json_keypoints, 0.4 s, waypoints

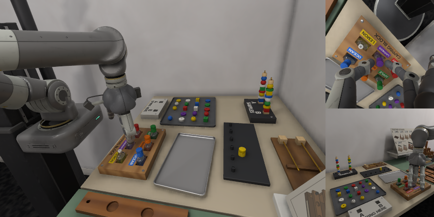R 370 -59 76, -4 6 -100, -57 82 7, 26, tips 0 -26 176, 30 125 156, 0 23 178, -30 125 157. Base. Camera 606 -521 391, -20 88 -43, 98 17 -11
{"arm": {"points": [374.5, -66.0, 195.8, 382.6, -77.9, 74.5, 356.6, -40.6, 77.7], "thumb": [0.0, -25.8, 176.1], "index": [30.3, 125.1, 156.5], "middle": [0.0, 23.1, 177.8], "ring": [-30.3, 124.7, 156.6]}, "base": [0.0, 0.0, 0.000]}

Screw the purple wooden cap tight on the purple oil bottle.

{"arm": {"points": [374.0, -64.7, 195.9, 375.2, -66.8, 75.5, 363.0, -49.2, 77.0], "thumb": [0.0, -18.8, 176.1], "index": [30.3, 125.5, 156.1], "middle": [0.0, 14.3, 178.5], "ring": [-30.3, 125.1, 156.2]}, "base": [-0.1, 0.0, 0.000]}
